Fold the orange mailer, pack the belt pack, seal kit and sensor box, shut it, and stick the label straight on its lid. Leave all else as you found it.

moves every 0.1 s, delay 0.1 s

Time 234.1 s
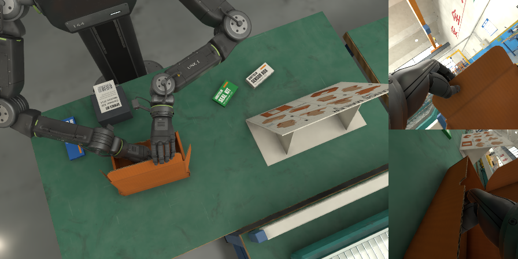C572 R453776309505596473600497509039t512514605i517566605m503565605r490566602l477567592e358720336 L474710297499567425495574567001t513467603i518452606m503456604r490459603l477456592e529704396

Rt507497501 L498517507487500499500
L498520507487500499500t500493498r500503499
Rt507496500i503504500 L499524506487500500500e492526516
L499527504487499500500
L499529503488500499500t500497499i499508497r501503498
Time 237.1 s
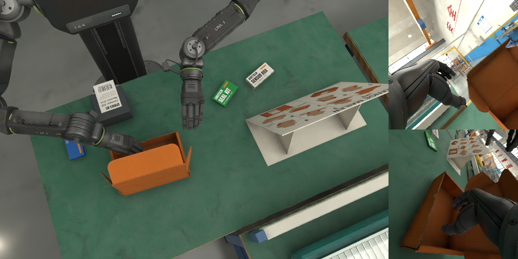C572 R444749312507597476600492500047t513510604i518569605m503569605r489569602l477571592e346710333 L496712327495576435497565576059t512496605i518425606m504425606r489424602l477424591e544695430

R451466504508520487500i500501500m500501500r500501500l500502500 L560478531520508508500t500503500i500497500m500497500r500497500l500497499
R451468504508521486500t500497500i500503500m500503500r500503500l501502501 L554479528517507508500t500506500i500494500m500494500r500494500l499494498
R450468503508521486500t500499500i500501500m500501500r500501500l500501500 L546480523514505508500
R450466499508522486500t500495500i500505500m500505500r500505500l501502500 L531486516510504506500
R451462493508521486500t500499500i500501500m500501500r500501500l500502500 L516491509l500498499
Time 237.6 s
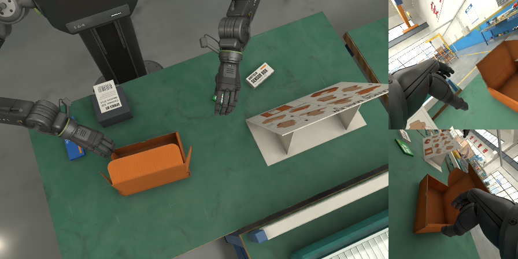C572 R426736313519597483593476472054t513506604i518572605m503572605r489573602l477573592e325702342 L518705338482588457499544590074t512504605i518417606m503418606r489417602l477418589e546677450

R455456483508521485500t500494500i500506500m500506500r500506500l500505498
R460450473508519485500t500499500i500501500m500501500r500501500l500502499
R465446464507518485500t500494500i500506500m500506500r500506500l500506498
R470444458506516486500t500499500i500501500m500501500r500501500l499504499
R475448459505514488500t500494500i500506500m500506500r500506500l499508497
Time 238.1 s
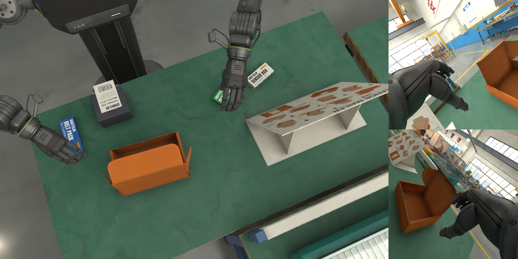C572 R411720306532594486578465448063t513502604i518577605m503577605r489578602l478576591e310686353 L520704340479589460500541591075t512504605i518417606m503417605r489417602l477418589e545676452

R480455464504512490500
R486469476503508493500
R492482487
R496492495500502498500
hold
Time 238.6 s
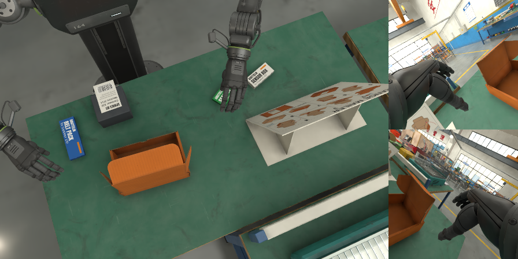C572 R404704293542590486564460435075t512496604i518584605m503583605r489583602l477583588e308680355 L520704340479589460500541591075t512504605i518417606m503417605r489417602l477418589e545676452

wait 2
R500500501
hold
L500499502
L499498503
L498498504
hold
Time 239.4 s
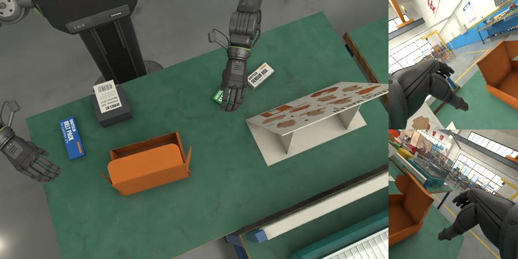C572 R404704292542589486564459435075t512496604i518584605m503583605r489583602l477583588e308680355 L520704340479589460500540591075t512504605i518417606m503417605r489417602l477418589e545676452

hold
hold
hold
R498507506500495501500
R496514512499489503500
R494522518498483505500
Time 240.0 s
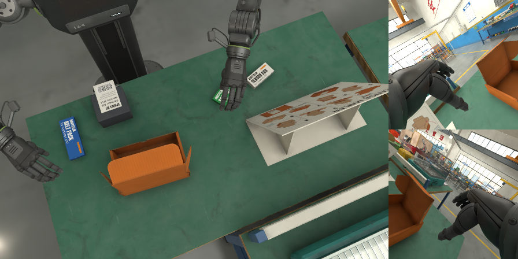C572 R404704293542589486565459436075t512496604i518584605m503583605r489583602l477583588e308680355 L520704341480589460500541591075t512504605i518417606m503417605r489417602l477418589e545676452

R493526521498479506500
R493529523498476507500
R492531525498475507500 L500499501
R492532526498474508500
R491533527497474508500
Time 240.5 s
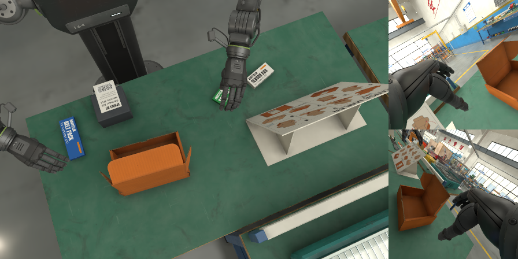C572 R402713300538592494580463453075t512496604i518584605m503583605r489583602l477583588e307679357 L520704341480589460500541591075t512504605i518417606m503417605r489417602l477418589e545676452

R491535528498474508500
R490537528498475509500
R488541529498475510500
R487544531498475511500t500499500m500501500r500501500
R486547533498476511500
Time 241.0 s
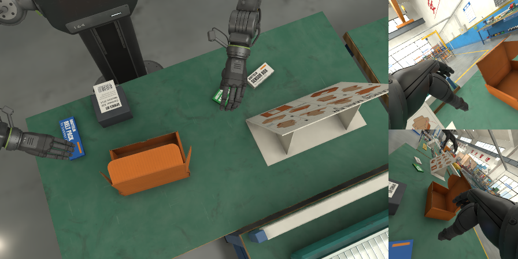C572 R398729311527596503596473488075t512496604i518584605m503583605r489583602l477583588e307682357 L520704341479589460500541591075t512504605i518417606m503417605r489417602l477418589e545675452

R484550534498476512500
R483553535498477513500
R482555536498477514500
R483552534498479513500
R484545530498482512500e505513497
